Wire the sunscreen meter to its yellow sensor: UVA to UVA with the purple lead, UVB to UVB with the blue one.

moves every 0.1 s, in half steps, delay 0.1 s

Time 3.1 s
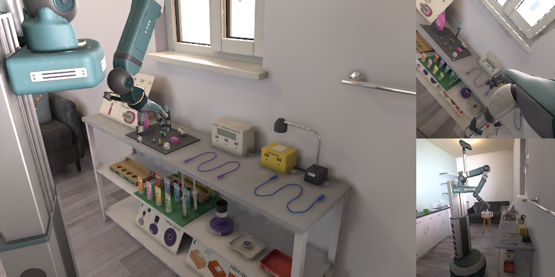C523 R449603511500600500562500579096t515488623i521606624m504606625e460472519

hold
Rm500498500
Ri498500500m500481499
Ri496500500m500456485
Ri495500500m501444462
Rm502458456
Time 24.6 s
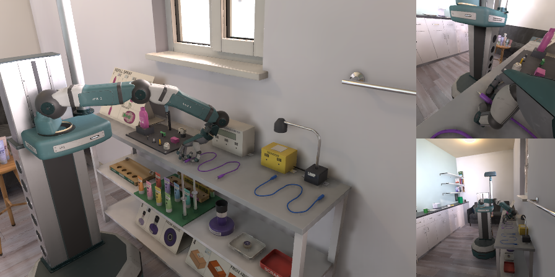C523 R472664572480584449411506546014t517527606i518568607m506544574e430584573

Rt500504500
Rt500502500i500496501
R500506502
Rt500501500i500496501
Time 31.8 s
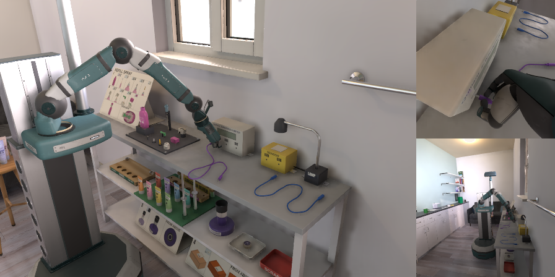C523 R501657603499581559560547436000t517536606i519556607m506545563e416543574

Rt501506498i501493496
Rt502507497i502492495
Rt502510495i502490493
R504498504t503516491i504485489m500500501
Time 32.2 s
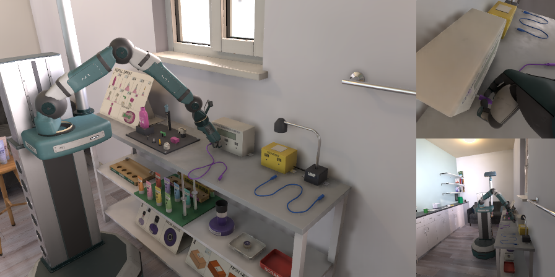C523 R501657603499581559560547436000t517536606i519556607m506545563e416544574

R506498506t504522487i505481485
R507500508
R509498509500498500500i505480485
R509498509t503521487m500500499
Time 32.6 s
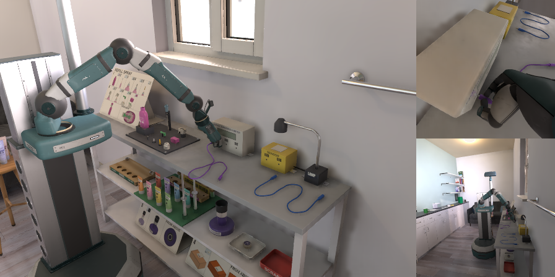C523 R501657604499581559560548436000t518537606i519556607m506545563e417544574

R509498509
R511498511
R511498513500498498500
R513496513
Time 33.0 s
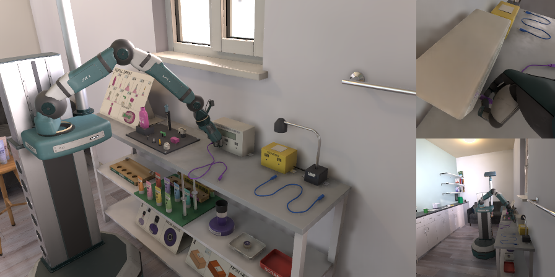C523 R502657605499581559561548436000t515538606i518557608m506545562e417545575

R513496515
R509496513500498500500
Rt506520486i505480485
hold
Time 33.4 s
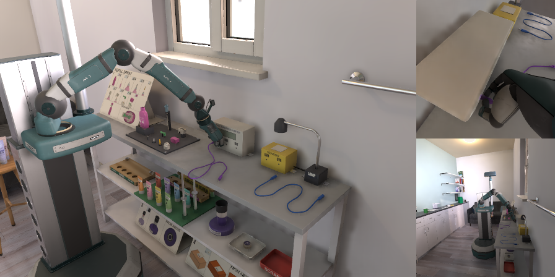C523 R503656606498581559561548436000t515538605i518557608m506545562e417546575

hold
R502498502
R500500496500500498500
hold
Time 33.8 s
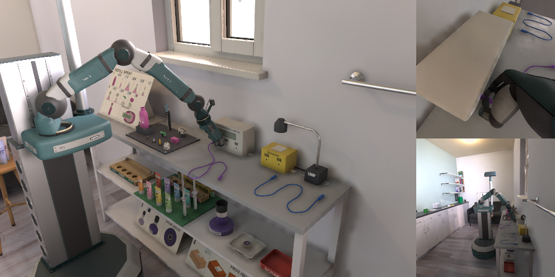C523 R503656606499581559561547436000t515538605i518557608m506545562e417545575

hold
Rt504517489i504483488
R500500498t503513492i503486491m500501498
Rt503509495i502490494
Ri502489493m500500499
Rt503513493i503487492m500500501
Rt503515491i503486491
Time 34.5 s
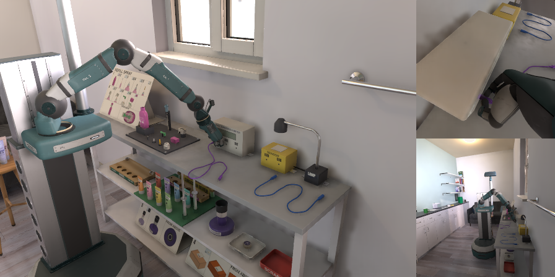C523 R503657605499581559561547436000t516537606i518557608m506545561e417545575

R500500502t503517489i504484489m500500501
Rt503519487i504482487
R500500500t504521485i505480485
Rt502511494i502489494
Rt500500501i500499500
Rt500498500i500502500
Rt500496501i499505500
Rt500491500i499511499m500499503
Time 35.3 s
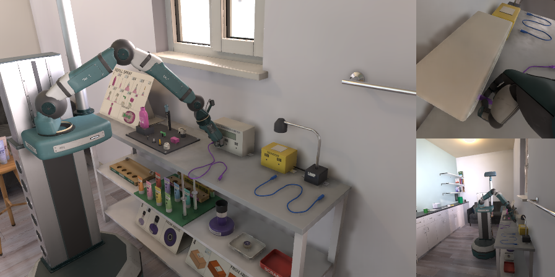C523 R503656605499581559561547436001t516536607i518557608m506545562e417545575

Rt501489501m500498507
Rt501492501m500499508
Rt501498499i500502500m500499507
Rt500501499m500500505
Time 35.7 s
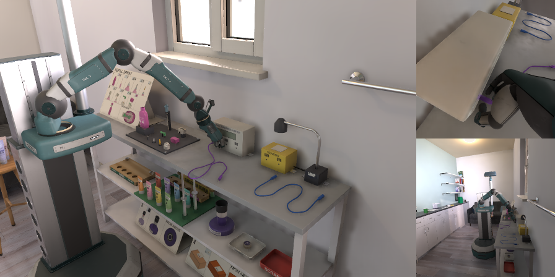C523 R503657605499581559561547436016t517525607i517568607m506544569e417545575

Rm500500504
R500490494
R501476484500502500500
R490462473500502498500
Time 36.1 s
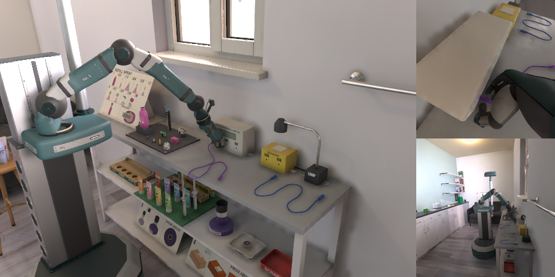C523 R503656605499581559561547436015t517526606i517568607m506544574e417545575

R467454459497498492500
R448450448497492486500
R433450445495490482500
R434456449495490482500
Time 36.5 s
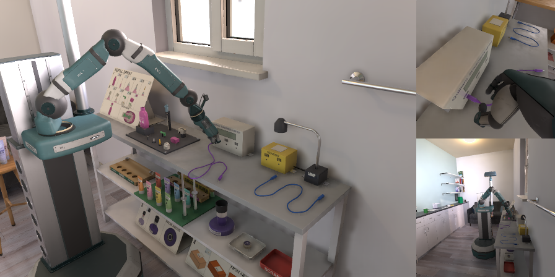C523 R495645595504582557566541437015t517526606i517568607m506544574e406529569

R440462455495492484500
R455470463495494490500
R470478476496496494500
R483488487498496496500
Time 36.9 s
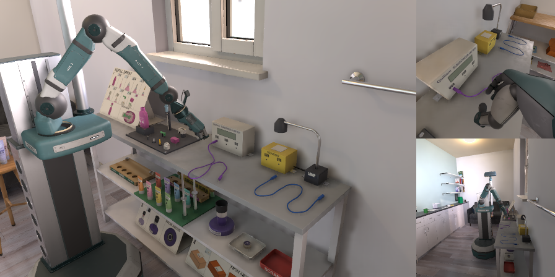C523 R484638586510583555573532439015t517526606i517568607m506544574e397521565

hold
R498500498
hold
hold
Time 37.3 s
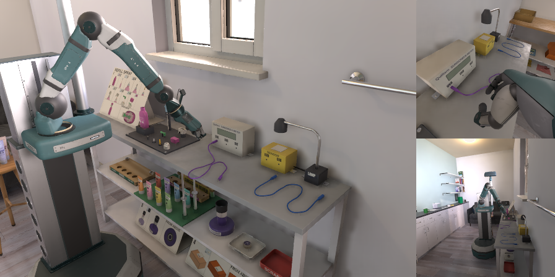C523 R482636585510584554574529440015t517526606i517568607m506544574e395519564

R500500500500500500500 B503500500
B512500499
B525500499
B538500498
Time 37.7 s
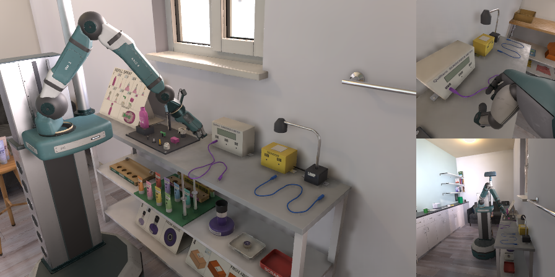C523 R486636581510584554574529440015t517526606i517568607m506544574e399519560

B548500497
B555500496
B560500496
B562500496
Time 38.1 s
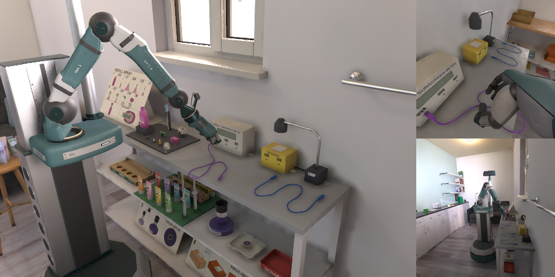C523 R502636563511584554574529439015t517526606i517568607m506544574e415520543

B561500497
B556500497
B549500497
B539500498
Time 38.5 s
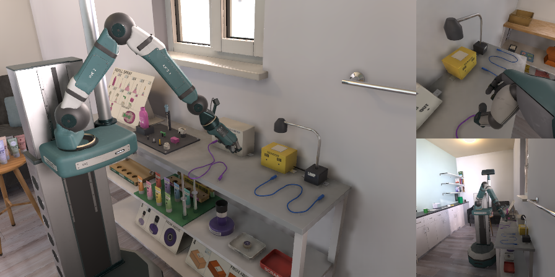C523 R520637544511584554573530439015t517526606i517568607m506544574e432520525

B527500499
B513500499
hold
hold
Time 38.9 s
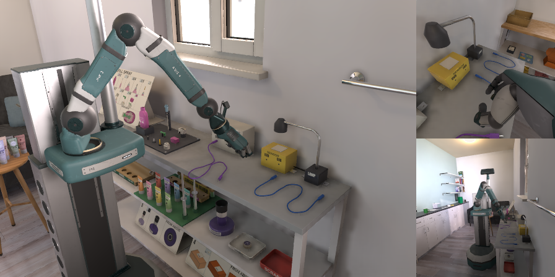C523 R525637538511584554573530438015t517526606i517568607m506544574e437520519

hold
hold
R522510498498498496500 B500500500
R548522498495494492500
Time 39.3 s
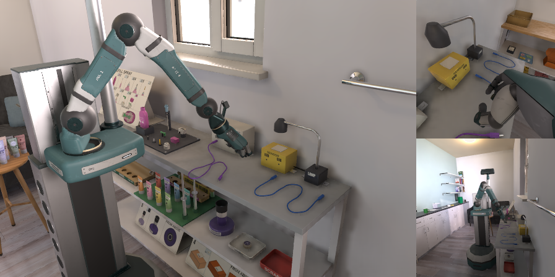C523 R525637538512584553573529439015t517526606i517568607m506544574e437520519

R578538496491486483500
R594548493486480475500
R592550493486482477500
R578546492491490483500
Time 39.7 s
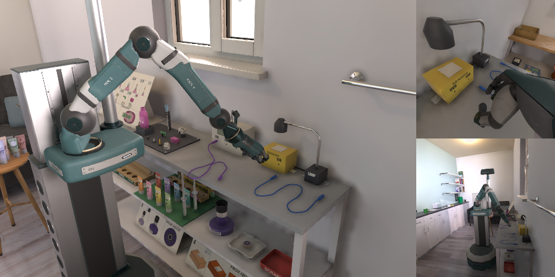C523 R545647537517586547584512447015t517526606i517568607m506544574e452533520

R551538490495496488500
R527530490
R511516493
hold
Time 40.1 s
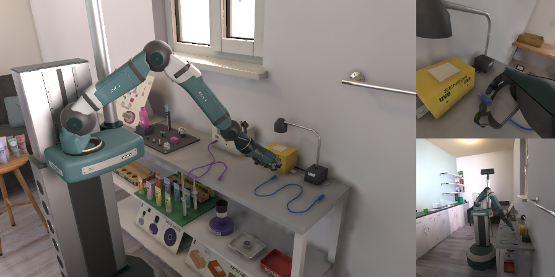C523 R553653536521587546585507448015t517526606i517568607m506544574e458541519

hold
R500500498
hold
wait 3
R512516495500502500500
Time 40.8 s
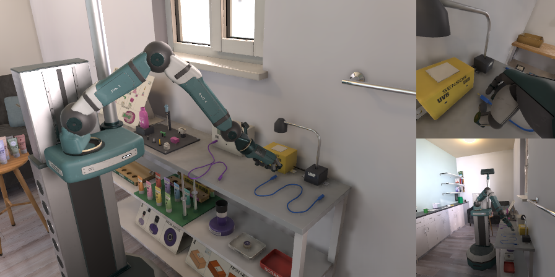C523 R553654535521586546585507448015t517526606i517568607m506544574e458541519

R523532490
R523538490500502500500
R517536491
R509530493
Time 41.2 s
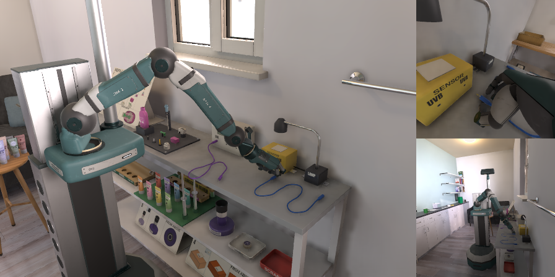C523 R557659534521586546584507447015t517526606i517568607m506544574e462547519

R504524498
R500512498
hold
hold
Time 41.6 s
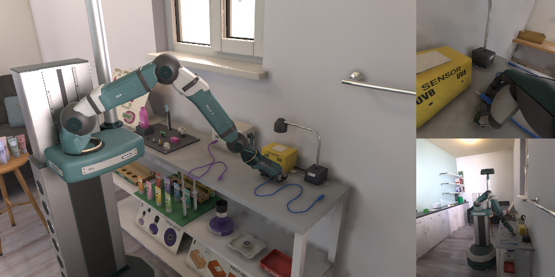C523 R558664533522586545584507447014t517526606i518568607m506544574e464551519

R500502500i499500501
Rt501504500i500496501
hold
Rt501504500i501495500
Ri500495500
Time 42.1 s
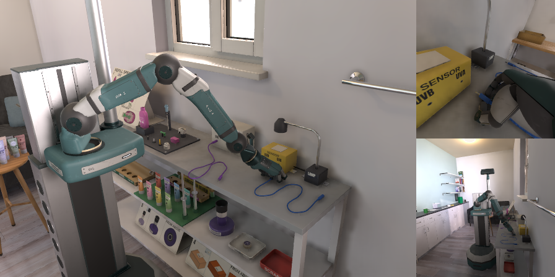C523 R558664533522586545584507447009t518530606i518564608m506544574e464551518

Rt500502500i500495500
Rt500502500i500496500
Rt500503500i501496500
Rt500503500i501496500
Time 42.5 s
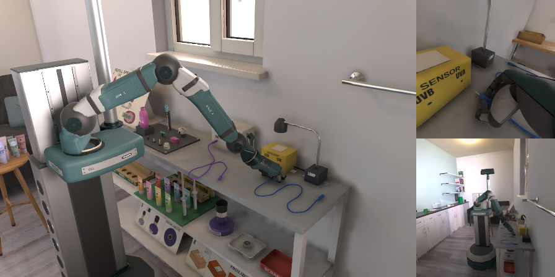C523 R558664533522586545584507447004t518532606i518559607m506544574e464551518

Rt500503500i500496501
Rt500499500i499500500
Rt500503498i500497498m500500499
Rt501508495i502493495m500500497
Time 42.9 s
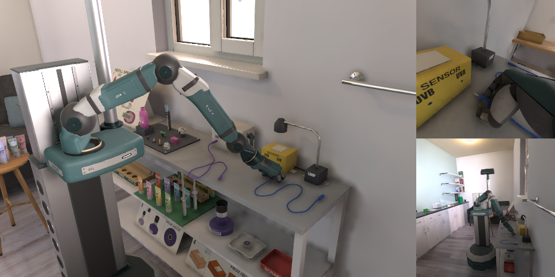C523 R558664533522587545584507447002t518534606i519557607m506544574e464551519

Rt501511494i502490494
Rm500500497
Rt501507497i501492496m500500497
Rt501504499i501495498m500500497
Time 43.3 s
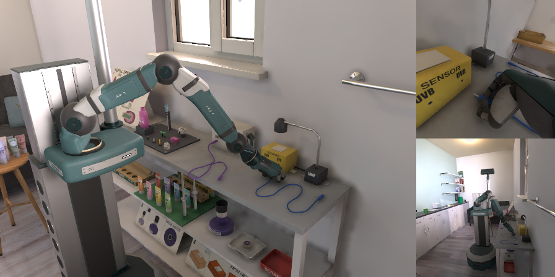C523 R558664533522587545584507447000t518536605i519556607m507544570e464551519

Rm500500497
R500498500m500500497
R498486500m500500497
R496470500502502502500
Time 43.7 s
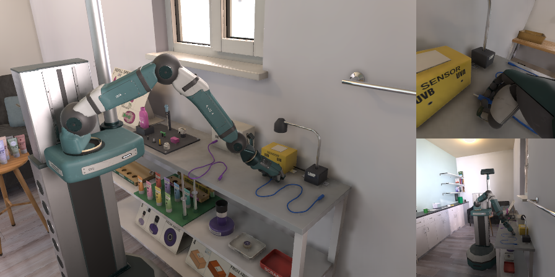C523 R558663533522587545584507447000t518535606i519556607m507544566e464550519

R490464505504504506500m500500497
R487466511507506511500
R482480524511510517500
R476490532514514523500i501494497m500501499
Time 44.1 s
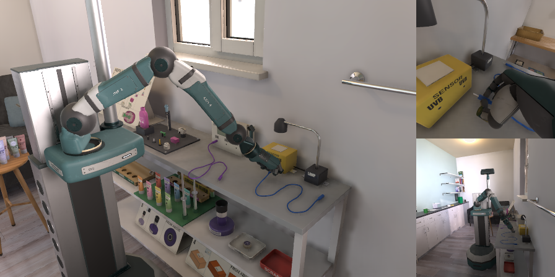C523 R555657536517585549580517443000t518535606i519556607m507544563e460544520

R473496536514516527500
R473500538512518527500t500506498i501493497
R475502536510516525500t500505498i501494497
R478500532508514521500
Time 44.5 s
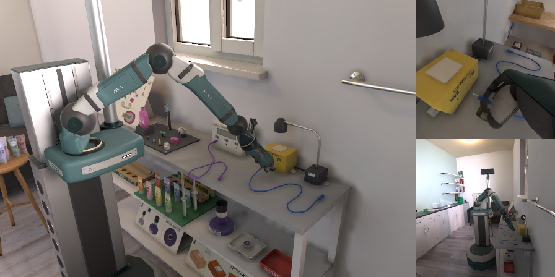C523 R548656544507583556567537436000t518535606i519555608m507545563e459543523

R484500525505512516500
R487500517503508512500
hold
R498500502500500502500
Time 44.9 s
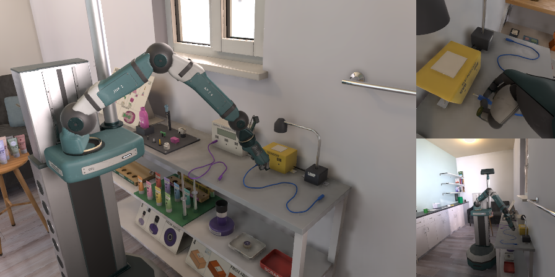C523 R546656548504582558560545433000t518535606i519556608m507545563e459543525

hold
hold
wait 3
R506498506500498498500
R515498511498494496500
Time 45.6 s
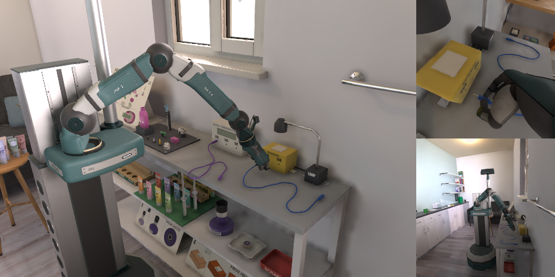C523 R546656548503582558560544434000t518535606i519556608m507545563e459543525

R515500511498492498500
R513500509498494498500
R511500507500496498500
R509500507
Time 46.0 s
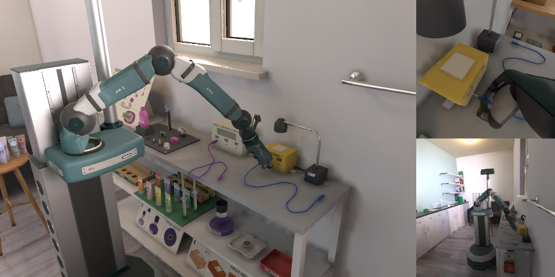C523 R549656550502582557564542436000t518535606i519556608m507545563e460545526

R506500506
R504500504
hold
R502498502
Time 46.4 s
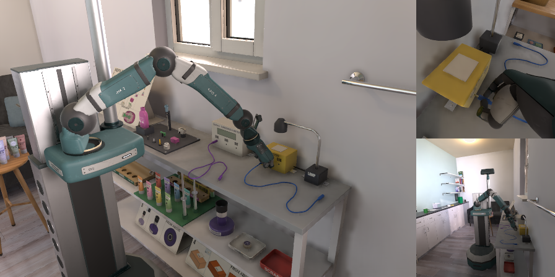C523 R550657551502582557564543436000t518535606i519556608m507545563e461546526

Rt501506498i502493496
Rt501507497i502492495
Rt501508497i502491494
Rt502512494i502488491
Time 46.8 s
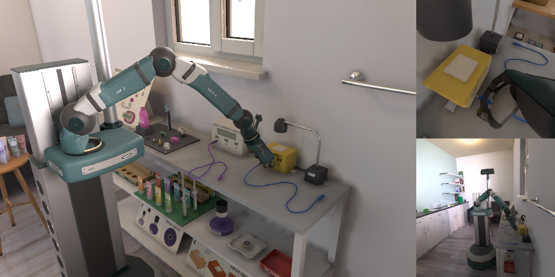C523 R550656551502582557564543436000t517535606i520556608m507545563e461546526

R504498504500498500500t503518489i503482486m500500501
R507498508t503521486i504480483
R507498509t504522486i505479484
R507498511500498498500m500500499
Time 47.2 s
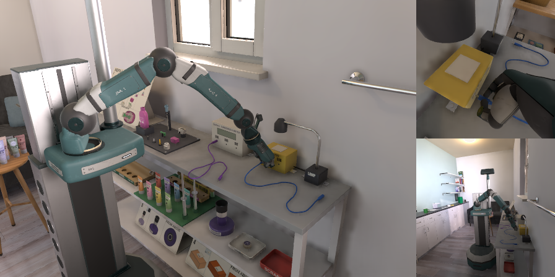C523 R551656552501582557564543436000t517536606i519556608m507545564e461547527

R507498511
R509496513500498500500i505478483
R509496515
R511496515
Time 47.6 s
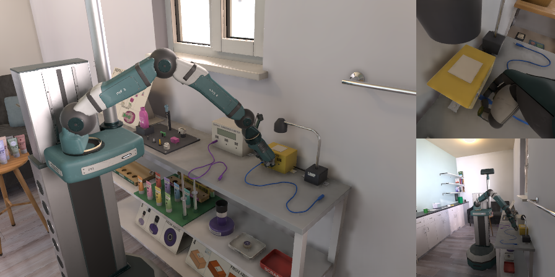C523 R552656553501582557565543437000t516537606i518556609m507545563e461548527

R511496515500498498500
R509496515
R511494515
hold
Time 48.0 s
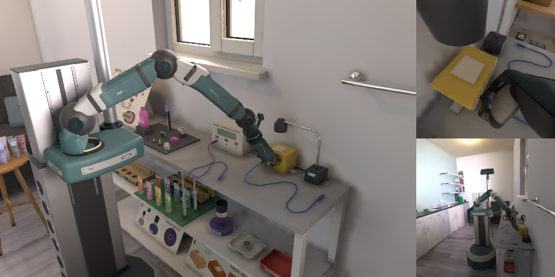C523 R552656554501582557565543437000t515537606i518556609m507545563e462549528

R509494513
R509494515500496498500
R509494513
hold
R507494511500498498500
R502496506
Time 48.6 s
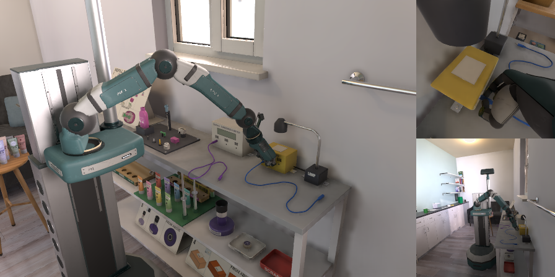C523 R553656554501582557565543437000t515537606i518557609m507545563e462549528

R500498498500500498500
R498498498
hold
R498498500
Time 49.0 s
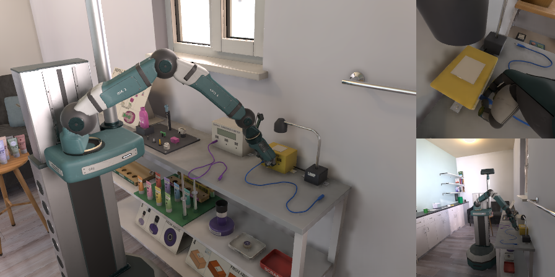C523 R552656554501582557565542437000t516537606i519556609m507545563e461548528

hold
Rt504521485i505478483
hold
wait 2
Rt502511494i502488493
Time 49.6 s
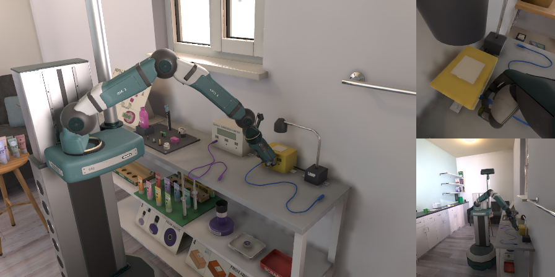C523 R552656554501582557565542437000t516537606i518556609m507545563e461548528

Rt500499500i500499500
R500496502t500498500i499502500
Rt499496500i496504498
Rt499489499i497511498m500499503
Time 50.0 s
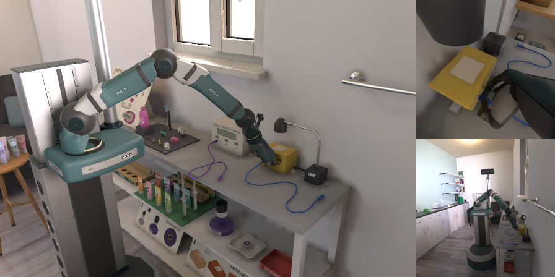C523 R552656554501582557565542437001t516535606i519558610m507545563e461548527

Rt500489500i497512498m500499507
Rt501494501i499507499m500499509
Rt501499501
Ri500499500m500500505
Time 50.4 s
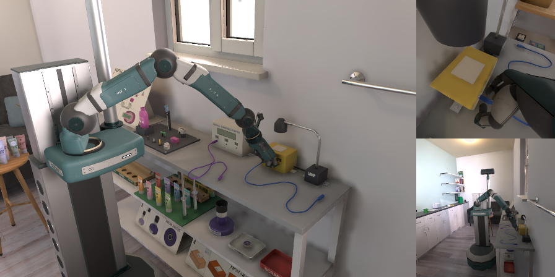C523 R552656554501582557565542437016t516525606i517569608m507543569e461548528

hold
R500492494
R501476484
R488464475492488505500
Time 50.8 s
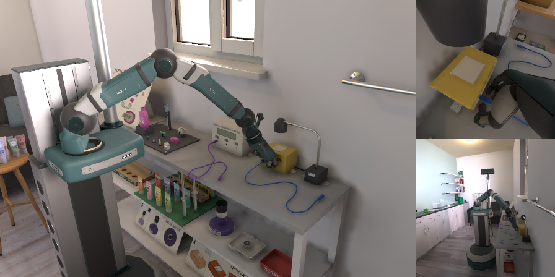C523 R552655554501582557565542437015t517526607i517568608m507543574e461547527

R466464471481464512500
R453474470473444518500
R456484473474432522500
R464490481474424524500
